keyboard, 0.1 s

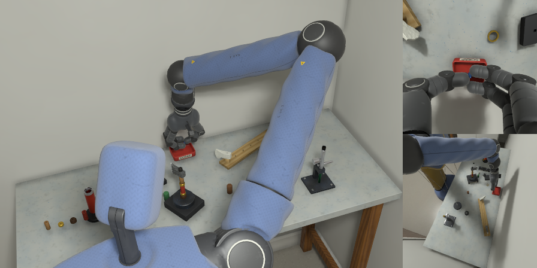R -125 1132 1317, -7 98 20, -95 0 -32, 0, tips 0 -12 158, 15 9 160, -15 6 159. Base. Camera 1211, -4 64 77, 100 5 0

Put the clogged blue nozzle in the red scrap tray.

> a4 f9 w13 i2 e3 j2
